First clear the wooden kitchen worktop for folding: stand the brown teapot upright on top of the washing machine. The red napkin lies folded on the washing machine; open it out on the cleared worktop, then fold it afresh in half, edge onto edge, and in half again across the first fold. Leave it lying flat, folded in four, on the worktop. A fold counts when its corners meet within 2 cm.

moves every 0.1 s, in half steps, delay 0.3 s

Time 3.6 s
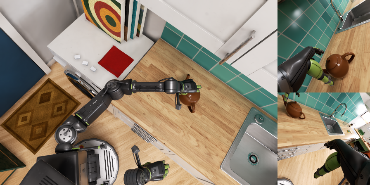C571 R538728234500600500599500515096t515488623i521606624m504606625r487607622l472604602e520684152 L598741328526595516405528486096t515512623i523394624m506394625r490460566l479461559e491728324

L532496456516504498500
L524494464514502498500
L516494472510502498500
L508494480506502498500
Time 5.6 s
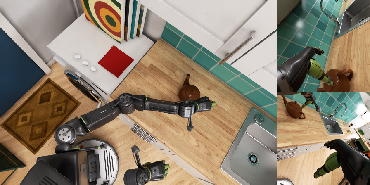C571 R538728234500600500599500515096t515488623i521606624m504606625r487607622l472604602e520684153 L615741311529588536405532498096t515512623i523394624m506394625r490460566l479461559e504725307

R498542498e502542500 L498540498e502540496
R498536498e500540500 L498536498e504538494
R498534498e500540500 L496534498e504538494
R498536496e502542500 L496536496e504538494
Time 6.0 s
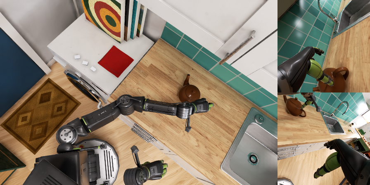C571 R538737233500600500599500515096t515488623i521606624m504606625r487607622l472604602e521692153 L615750310529588536405532498096t515512623i523394624m506394625r490460566l479461559e504733307

R498536498e502540500 L498534498e504536494
R498534498e500538500 L498534498e504536494
R498532498e500538500 L498530498e504534494
R498522498e498534500 L498522496e504530494
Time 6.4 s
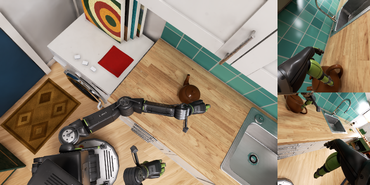C571 R538745234500600500599500515096t515488623i521606624m504606625r487607622l472604602e521700153 L615758310529588536405532498096t515512623i523394624m506394625r490460566l479461559e504742307

R498508496e498520500
R498500496
R498498498
hold
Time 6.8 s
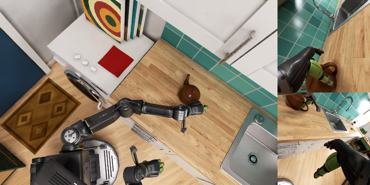C571 R538753234500600500599500515096t515488623i521606624m504606625r487607622l472604602e520708153 L615766310529588536405532498096t515512623i523394624m506394625r490460566l479461559e505750307

hold
L494504498t500495501i500508501m500506500
L492512498t500488501i500515501m500512500
L490522498t500487501m500512500
